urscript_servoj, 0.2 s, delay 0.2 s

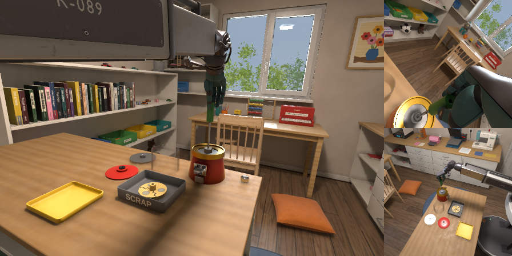R joints 10 96 184 12 -60 -20, 810 -80 292, 1 0 -100, 99 13 1, 19, tips 15 29 122, 21 63 123, 4 64 122, -12 58 120, -28 61 108. Torso joints 701. Base. Camera 82 -237 380, 93 28 -24, 30 -95 4
servoj([0.1671, 1.6776, 0.184, 0.2053, -1.0555, -0.3478])
rq_move(202)
set_thumb([0.015, 0.029, 0.122])
set_index([0.021, 0.063, 0.123])
set_middle([0.004, 0.064, 0.122])
set_ring([-0.012, 0.058, 0.120])
set_little([-0.028, 0.061, 0.108])
set_torso([0.701])
set_base([0.000, 0.000, 0.0000])

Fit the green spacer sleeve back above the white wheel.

servoj([0.1663, 1.6133, 0.181, 0.2128, -0.9926, -0.3626])
rq_move(244)
set_thumb([0.015, 0.043, 0.117])
set_index([0.020, 0.054, 0.121])
set_middle([0.004, 0.060, 0.121])
set_base([0.000, 0.000, 0.0001])
